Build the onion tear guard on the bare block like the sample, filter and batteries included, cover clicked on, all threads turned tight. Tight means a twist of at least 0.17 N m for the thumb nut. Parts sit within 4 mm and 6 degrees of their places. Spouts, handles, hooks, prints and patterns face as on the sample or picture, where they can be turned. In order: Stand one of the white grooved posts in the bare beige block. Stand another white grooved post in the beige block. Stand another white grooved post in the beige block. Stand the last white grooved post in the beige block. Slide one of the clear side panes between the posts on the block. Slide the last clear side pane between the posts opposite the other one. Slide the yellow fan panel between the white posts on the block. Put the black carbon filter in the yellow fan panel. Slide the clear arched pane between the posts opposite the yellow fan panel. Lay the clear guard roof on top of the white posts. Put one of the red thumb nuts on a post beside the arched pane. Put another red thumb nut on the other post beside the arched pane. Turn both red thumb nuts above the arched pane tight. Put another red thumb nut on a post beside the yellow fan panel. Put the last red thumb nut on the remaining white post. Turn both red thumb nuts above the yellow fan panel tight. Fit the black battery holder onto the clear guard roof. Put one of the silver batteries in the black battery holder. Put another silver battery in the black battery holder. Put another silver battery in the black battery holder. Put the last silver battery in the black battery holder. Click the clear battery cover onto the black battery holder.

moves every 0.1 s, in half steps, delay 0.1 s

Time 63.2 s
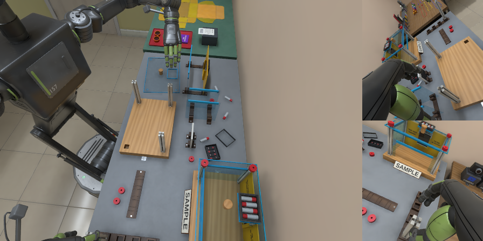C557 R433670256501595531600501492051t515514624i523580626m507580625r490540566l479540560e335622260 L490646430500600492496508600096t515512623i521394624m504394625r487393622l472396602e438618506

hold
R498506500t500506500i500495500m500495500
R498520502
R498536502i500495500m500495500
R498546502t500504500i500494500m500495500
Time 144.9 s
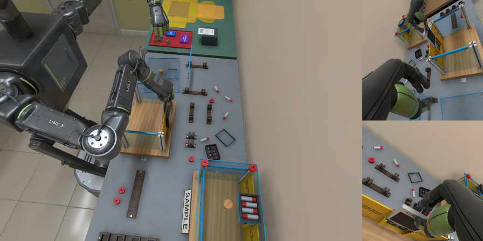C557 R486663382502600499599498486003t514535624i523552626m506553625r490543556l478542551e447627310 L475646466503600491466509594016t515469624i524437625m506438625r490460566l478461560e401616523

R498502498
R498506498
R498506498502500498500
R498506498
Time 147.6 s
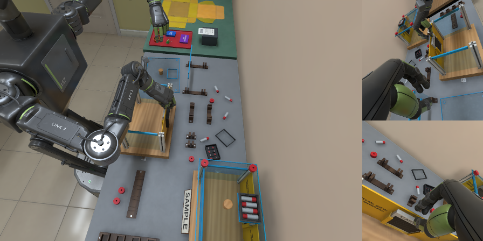C557 R487674382502600499599498487011t514534624i522560628m506560625r490543556l479542551e446633309 L475646466503600491466509594016t515469624i524437625m506438625r490460566l478461560e401616523

Rm499504501
Ri499503501m499503501
hold
R498500500
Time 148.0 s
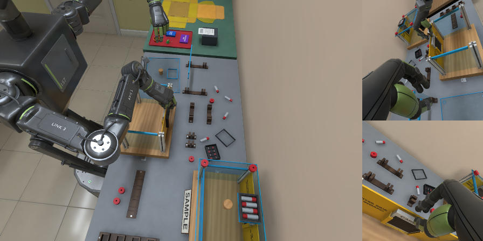C557 R487674382502600499599498487013t514534624i521559628m505565625r490543556l479542551e446633309 L475646466503600491466509594016t515469624i524437625m506438625r490460566l478461560e401616523

R498508500i500503500
R496518497e500504500
R496524497i500503500
R498524498i500503500
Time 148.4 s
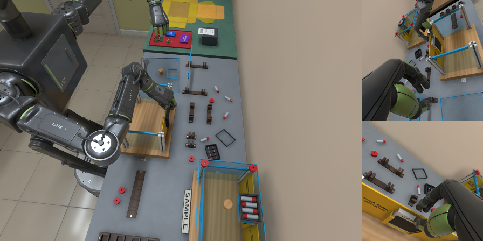C557 R487675382502600499599498487015t514534624i521562628m504566625r490543556l479542551e446634309 L475646466503600491466509594016t515469624i524437625m506438625r490460566l478461560e401616523

R498520498i500503500
R498518498i500503500
R498510498i500503500
Ri500503500
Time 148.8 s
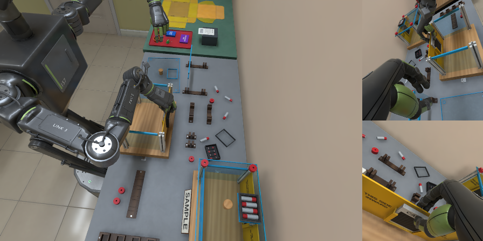C557 R487681382502600499599498487017t514534624i521567628m504566625r490543556l479542551e445636309 L474646466503600491466509594016t515469624i524437625m506438625r490460566l478461560e402616523

Ri501503500
Ri501503500
Rt501493500i503497497m502501500r500498507l500498506
R496498499t501491500
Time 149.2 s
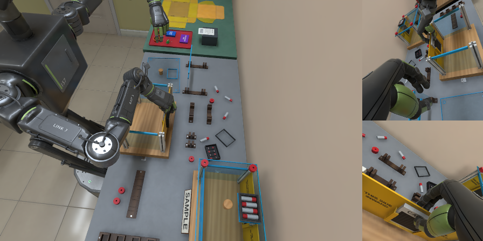C557 R487681382502600499599498487019t514534624i521570628m504566625r490543556l479542551e445636309 L475646466503600491466509594016t515469624i524437625m506438625r490460566l478461560e402616523

R494498499t501494500
R494496499t500498500
R496492497r500500502l500500502
R498488498
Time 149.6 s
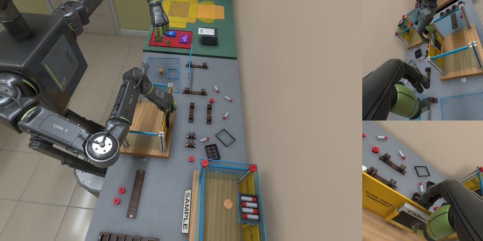C557 R486681382502600499599498487025t515527624i524566625m506567625r490541563l478540556e445636309 L475646466503600491466509594016t515469624i524437625m506438625r490460566l478461560e402616523

R498486498r500500502
R498490500r500500502l501500502
hold
Rr500499501
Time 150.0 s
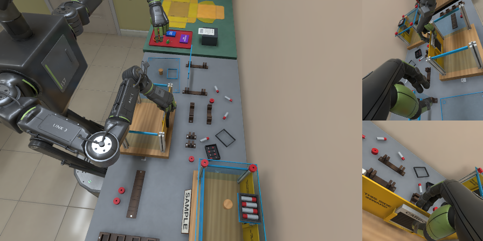C557 R486679382502600499599498487025t515527624i524566625m506567625r490541565l478539558e445636309 L475646466503600491466509594016t515469624i524437625m506438625r490460566l478461560e402616523

hold
R496496497
R496484497
R498470498
R498460498
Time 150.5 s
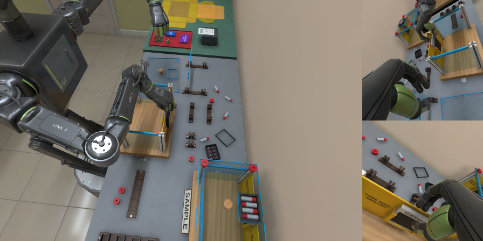C557 R486677382502600499599498487025t515527624i524566625m506567625r490540566l479539560e445635309 L475646466503600491466509594016t515469624i524437625m506438625r490460566l478461560e402616523

R498456500
R498462500
R498474498e504480501
R498486498
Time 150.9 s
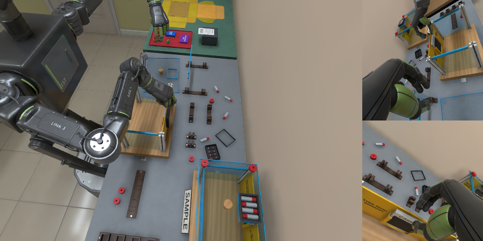C557 R486670382502600499599498487025t515527624i524566625m506567625r490540566l479539560e446631310 L474646466503600491466509594016t515469624i524437625m506438625r490460566l478461560e402616523

hold
hold
hold
B496501500
B485505500
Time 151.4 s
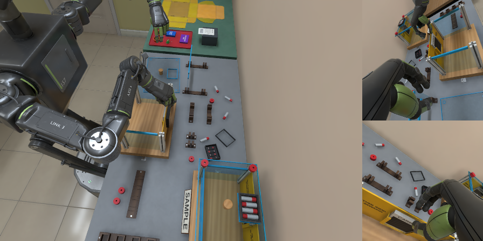C557 R486669382502600499599498487025t515527624i524566625m506567625r490540566l479539560e447629309 L475646466503600491466509594016t515469624i524437625m506438625r490460566l478461560e402616523

B470511501
B458516502
B451518502
B450518502
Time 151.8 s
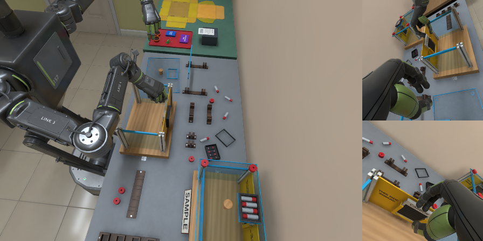C557 R477669387501600499599499487025t515527624i524566625m506567625r490540566l479539560e437629315 L465647471502600492466509594016t515469624i524437625m506438625r490460566l478461560e390616528

B456515502
B467511501
B483506500
hold
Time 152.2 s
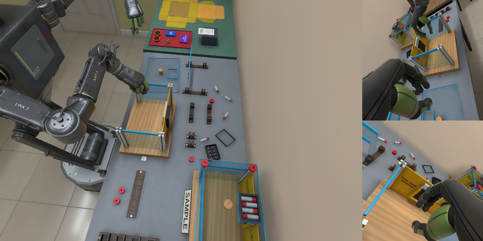C557 R455668397502600499599497487025t515527624i524566625m506567625r490540566l479539560e419630323 L443646481503600491466510593016t515469624i524437625m506438625r490460566l478461560e372616537

hold
hold
hold
hold
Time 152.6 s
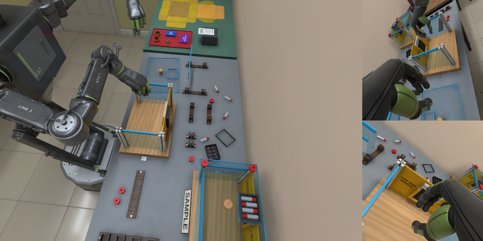C557 R458669396501600499599499487025t515527624i524566625m506567625r490540566l479539560e418630324 L446647480502600492466509594016t515469624i524437625m506438625r490460566l478461560e372616537

hold
hold
R501500496
hold
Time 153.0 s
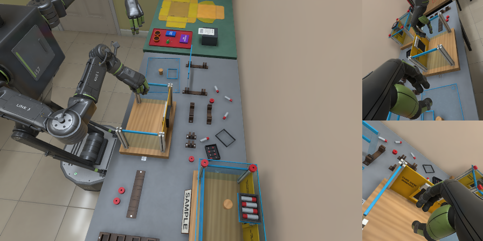C557 R456668397502600499599498488025t515527624i524566625m506567625r490540566l479539560e418629324 L444646481503600491466509593016t515469624i524437625m506438625r490460566l478461560e371616537

Lt500502500i500498500m500498500
R492492487500496500500 L506500499500496500500t500510500i500491500m500490500
R485486469500488498500 L523504498500488500500t500509500
R478478446500478498500 L545512495502478500500
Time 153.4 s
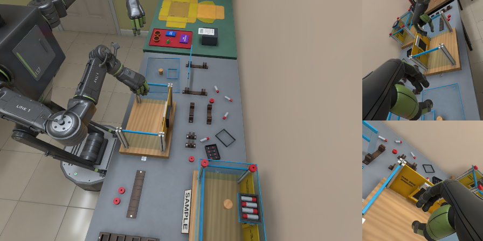C557 R456668395502600499599498490025t515527624i524566625m506567625r490540566l479539560e417629323 L446647481503600491463509593027t515474624i524432625m506432625r490460566l478461560e371616537

R474474423500470498500 L564518492504470503500
R470470410502464498500 L574520492504468503500
R466468407502462498500e422480394 L580522493502466502500
R466468409500464498500e414476403 L580522493502464500500
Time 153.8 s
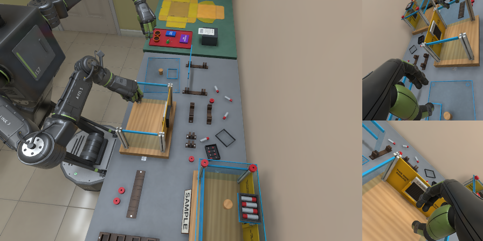C557 R451663379503600501599497513025t515527624i524566625m506567625r490540566l479539560e407628304 L460651480502600494444506583035t515478624i524429625m506428625r490460566l478461560e380618535

R468466412500464498500 L580522495504462501500
R468468412500462498500 L580522497504464501500
R468470410500462498500 L580522495502464502500
R466470409502464498500 L580522493502464502500
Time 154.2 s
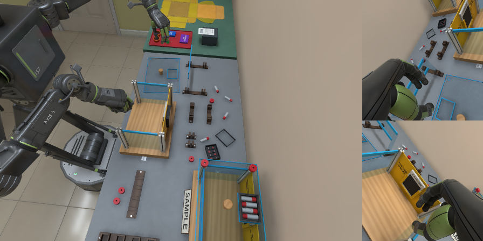C557 R444656360504600502592496539025t515527624i524566625m506567625r490540566l479539560e387623284 L478657479501600496424504565035t515478624i524429625m506428625r490460566l478461560e391619530

R468468408502464498500 L580522493504464501500e557498463
R468468408500462498500 L580522495504464501500
R468468410500462498500 L580522497504464501500
R468470412500462500500 L582526497502462500500
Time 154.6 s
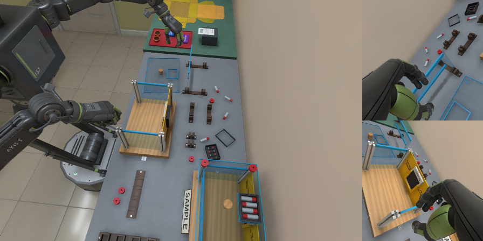C557 R437650341504600505578494562025t515527624i524566625m506567625r490540566l479539560e364620274 L495662478500600498410501543035t515478624i524429625m506428625r490460566l478461560e403619522

R467476414500462500500 L580528497502464500500
R469482418500464498500 L574532496504466501500
R471490427500468498500 L567536497504468501500
R478502446500474498500 L549536498502476500500
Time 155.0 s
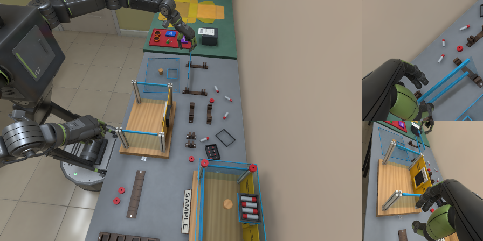C557 R431645323504600507559492580025t515527624i524566625m506567625r490540566l479539560e351618271 L512669477498600499402498519035t515478624i524429625m506428625r490460566l478461560e416621509

R487514469500482500500 L526532500502484500500
R492514487498492500500 L510520504
L502508502
hold
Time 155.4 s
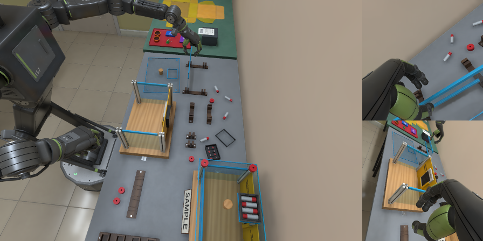C557 R429647316503600508550491586025t515527624i524566625m506567625r490540566l479539560e347617271 L518675477497600500400497509035t515478624i524429625m506428625r490460566l478461560e421624501

hold
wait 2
L498498502
R499498504 L497496504
hold
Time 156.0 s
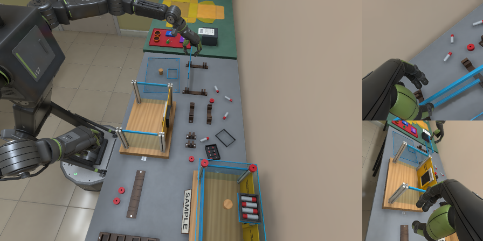C557 R429648316503600508550492586025t515527624i524566625m506567625r490540566l479539560e347617271 L518675477498600500400498509035t515478624i524429625m506428625r490460566l478461560e421624501

L497498504
hold
L498498502
L498500502t500495500i500504500m500504500
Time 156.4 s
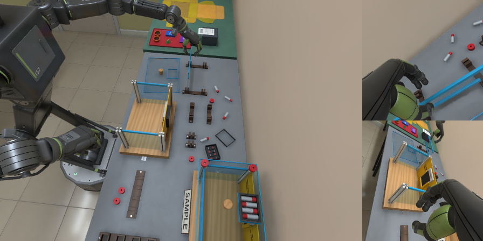C557 R429648317503600508550492586025t515527624i524566625m506567625r490540566l479539560e347617271 L518675477498600500400498509035t515478624i524429625m506428625r490460566l478461560e421624501

L498512500
L498526500i500504500m500504500e505506493
L498536502t500496500i500504500m500504500
L498540502i500504500m500504500
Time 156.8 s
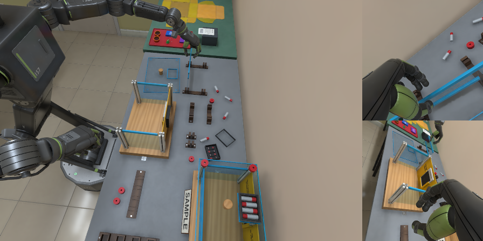C557 R429648317503600508550492586025t515527624i524566625m506567625r490540566l479539560e347617271 L518679477498600500400498509026t515473624i524433625m506432625r490460566l478461560e421625500

L498538502t500497500i500504500m500504500
L498528502t500497500i500504500m500504500
L498518500t500497500i500504500m500504500
L498510500t500496500i500504500m500504500
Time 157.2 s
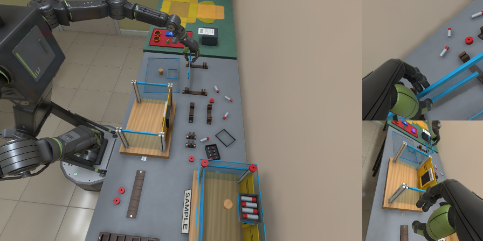C557 R429648317503600508550492586025t515527624i524566625m506567625r490540566l479539560e347617271 L518687478498600500400498509017t515469624i524438625m506437625r490460566l478461560e422628499

Lt500496500i500504500m500504500
Lt500496500i500505500m500504500
L498498502t500496500i500505500m500504500
Lt500496500i500505500m500504500
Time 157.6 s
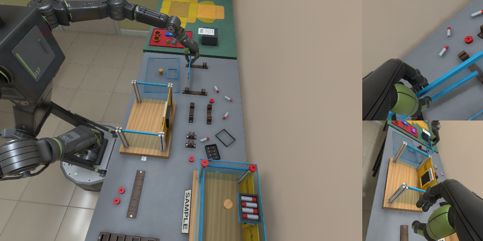C557 R429648317503600508550492586025t515527624i524566625m506567625r490540566l479539560e347617271 L518688477498600500400498509008t515465624i524443625m506442625r490460566l478461560e422629499

Lt500496500i500505500m500504500
Lt500496500i500504500m500504500
Lt500499499i499501499m500499500
Lt501491497i498504498m500502498r500500499l501500499
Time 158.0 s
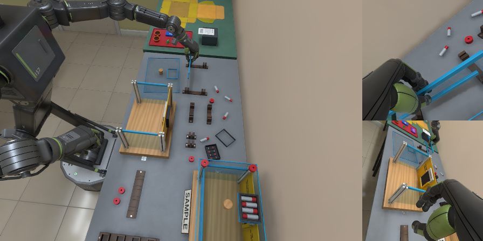C557 R429648317503600508550492586025t515527624i524566625m506567625r490540566l479539560e347617271 L518688477498600500400498509000t515462625i524447626m506447625r490460566l478461560e422629499

R498498502500498500500 Lt502483493i498508496m500506496r500500497l501500497
Lt502479492i498511496m499509496
Lt502481492r500500497l501500497
Lr500500497l501500497
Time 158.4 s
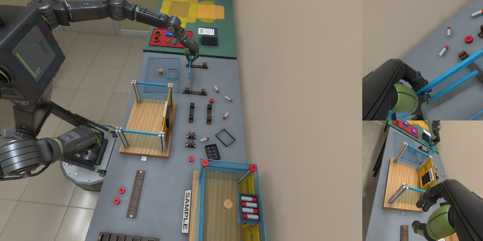C557 R429648317503600508549492587025t515527624i524566625m506567625r490540566l479539560e348617271 L518688477498600500400498509000t515460624i525447625m506447624r490460563l479461557e422629499

Lr500500497
Lr500500497l500500498
L496494501r500499497l500500498
L496488501
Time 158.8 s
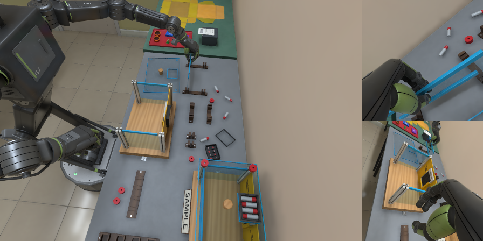C557 R429648317503600508549492587025t515527624i524566625m506567625r490540566l479539560e348617271 L518688477498600500400498509000t515460624i525448626m505447624r490460560l479461554e422629499

L498472502i496511495r500499498l500499498
L498454500
L498432500
L496414499r499499499l500499499
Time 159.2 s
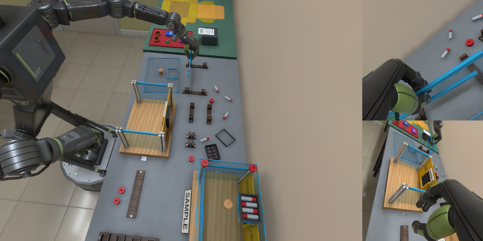C557 R429648317503600508549492587025t515527624i524566625m506567625r490540566l479539560e348617271 L518681477498600500400498509000t515460624i523448625m505447624r491459557l479460552e421627500

L494402497e499456504
L491396492e502450502
L486394486r500498499l500499500e500452500
L478398476e498454502
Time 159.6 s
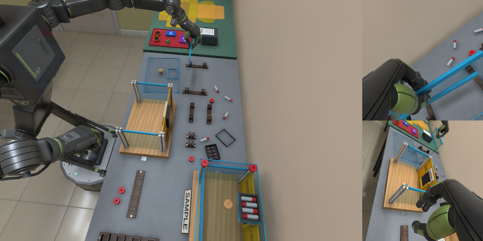C557 R429648317503600508549492587025t515527624i524566625m506567625r490540566l479539560e347617271 L517661476498600500400498509000t515460624i523448625m505447625r490458556l478459551e421618502

L467408464
L457420453
L447440439500500500500
L438452429
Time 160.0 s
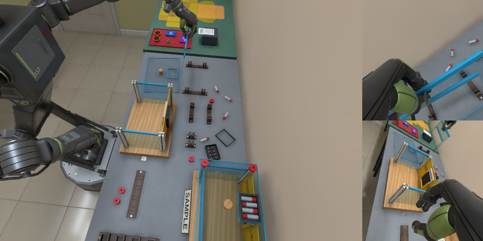C557 R429648317503600508549492587025t515527624i524566625m506567625r490540566l479539560e347617271 L511644469498600500400498509000t515460624i523448625m505447625r490457556l478458551e420609504

L435466425
L432478420e498482498
L430484418500500500500e504482490
L430488418e506486487
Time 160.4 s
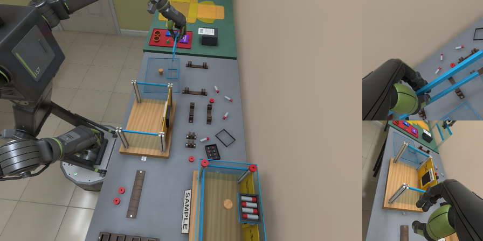C557 R429648317503600508549492587025t515527624i524566625m506567625r490540566l479539560e348617271 L496637450499600500400499509000t515460624i523448625m505447625r490457556l478458551e418605505

L430490418e511488480
L430490418e515484472
L430490418e515482468
L430490420
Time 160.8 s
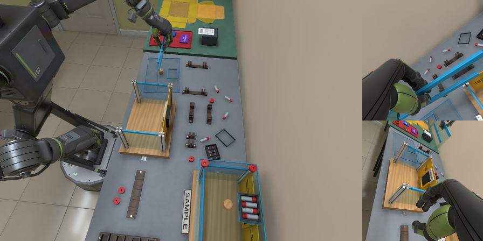C557 R429648317503600508549492587025t515527624i524566625m506567625r490540566l479539560e348617271 L481635432499600500400499509000t515460624i523448625m505447625r490457556l478458551e420602501

L428490418
L430490418
L430492420500500500500
L430492420e518474436
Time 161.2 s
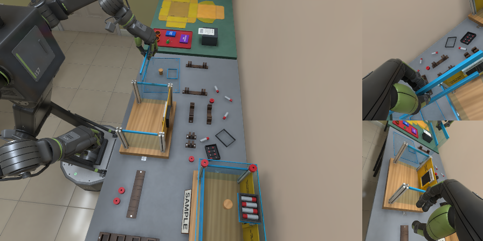C557 R429648317503600508549492587025t515527624i524566625m506567625r490540566l479539560e348618271 L467633414499600501400499508000t515460624i523448625m505447625r490457556l478458551e424598492

L430492420
L431496422
L436502429
L445508437
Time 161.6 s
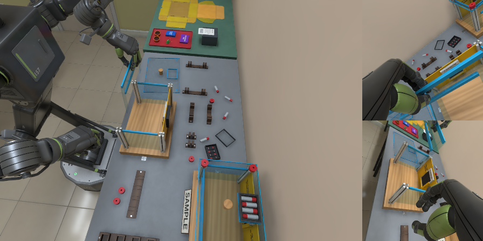C557 R429648317503600508549492587025t515527624i524566625m506567625r490540566l479539560e348617271 L452633397499600501400499508000t515460624i523448625m505447625r490457556l478458551e428594477

L457512453t501482493
L469514469
L480512483
L489508492
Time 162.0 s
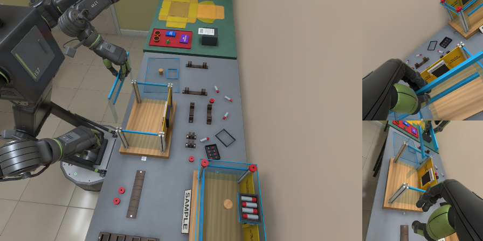C557 R429648317503600508549492587025t515527624i524566625m506567625r490540566l479539560e348617271 L444636387499600501400499508000t514460624i523448625m505447625r490457556l478458551e429593466

hold
L498500502
hold
hold
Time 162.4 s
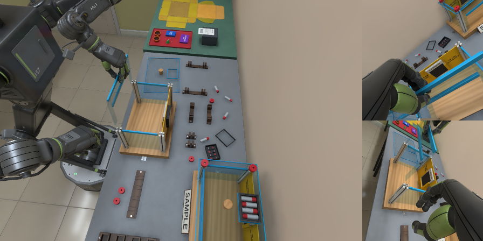C557 R429648317503600508549492587025t515527624i524566625m506567625r490540566l479539560e348617271 L444637386499600501400499508000t514460624i523448625m505447625r490457556l478458551e430594464

hold
hold
hold
L497496506
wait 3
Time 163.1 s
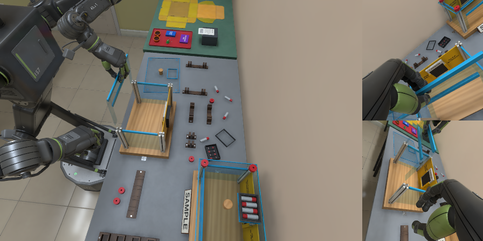C557 R429648317503600508549492587025t515527624i524566625m506567625r490540566l479539560e348617271 L444637386499600501400499508000t514460624i523448625m505447625r490457556l478458551e430594464

L500498502
L500500502500500498500
L502506502500498498500
L502508502e500500498
L504508503498496498500e499496496
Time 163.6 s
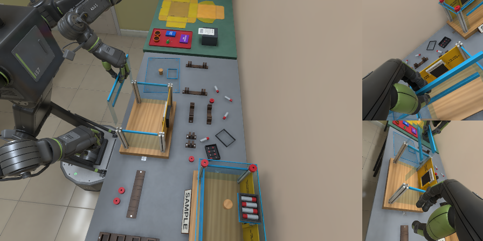C557 R429648317503600508549492587025t515527624i524566625m506567625r490540566l479539560e348617271 L444638386500600501400500508000t514460624i523448625m505447625r490457556l478458551e430594464

L504506503e501502496
L502506502e501504494
L500504502500498500500e501504494
hold
